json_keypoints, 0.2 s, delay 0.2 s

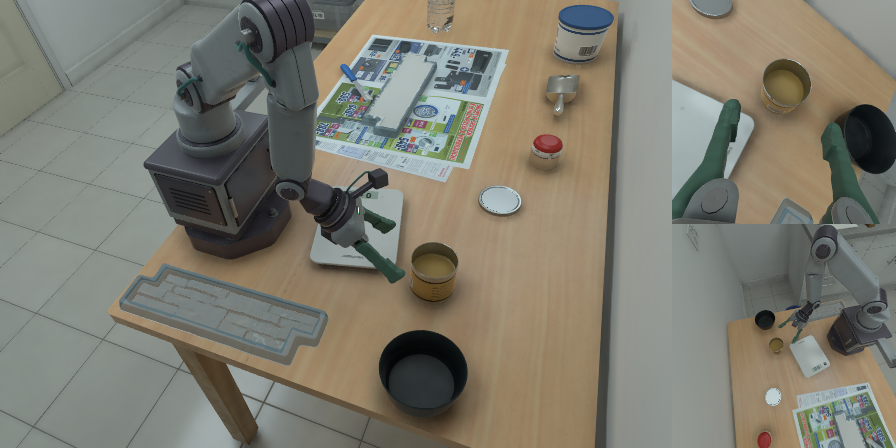R 370 -72 115, 61 24 -75, 42 -90 6, 100. Camera 532 -579 750, -31 61 -73, 92 38 -8
{"arm": {"points": [296.6, -100.0, 206.0, 344.9, -17.3, 111.9, 395.5, -125.9, 119.0]}}

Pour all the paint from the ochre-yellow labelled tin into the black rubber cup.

{"arm": {"points": [298.6, -102.1, 166.7, 357.1, -10.0, 88.5, 406.5, -119.4, 88.9]}}
